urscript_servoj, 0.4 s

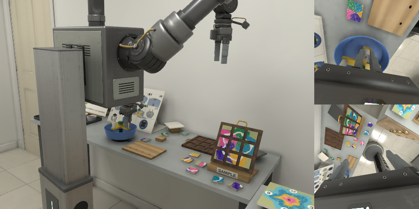R joints 154 43 -128 121 -77 43 -156, 401 -331 1337, 0 0 -100, -72 -70 0, 110. L joints 82 36 -118 108 -64 -17 -98, 434 283 904, 0 7 -100, -98 -19 -1, 18. Torso joints 877. Base. Camera -545 -888 1415, 70 67 -24, 69 -72 2
servoj([2.6873, 0.7480, -2.2292, 2.1184, -1.3522, 0.7432, -2.7308]) # right
rq_move(0) # right
servoj([1.4379, 0.6245, -2.0655, 1.8852, -1.1237, -0.2918, -1.7112]) # left
rq_move(214) # left
set_torso([0.877])
set_base([0.000, 0.000, 0.0000])

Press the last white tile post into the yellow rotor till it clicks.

servoj([2.6847, 0.7512, -2.2310, 2.1205, -1.3506, 0.7386, -2.7308]) # right
servoj([1.4524, 0.6830, -2.0705, 1.9093, -1.0484, -0.2696, -1.7696]) # left
rq_move(255) # left
set_torso([0.880])
set_base([0.000, 0.000, -0.0003])
